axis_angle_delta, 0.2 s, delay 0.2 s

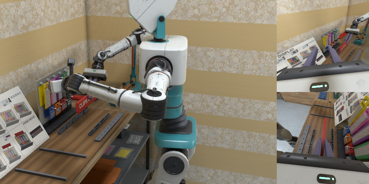R 450 -116 959, 12 72 -68, 99 -16 0, 12. L 474 258 1148, 59 -74 -31, -78 -62 0, 48. Base. Camera -48 1572 1623, 12 -93 -34, -99 -13 1

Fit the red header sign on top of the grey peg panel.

right position: 3.3 0.2 9.4; rotation: 0.76 -0.03 0.65 0.2; gripper: 1.0
left position: 0.0 0.0 0.0; gripper: 4.9
base: 0.0 0.0 0.0
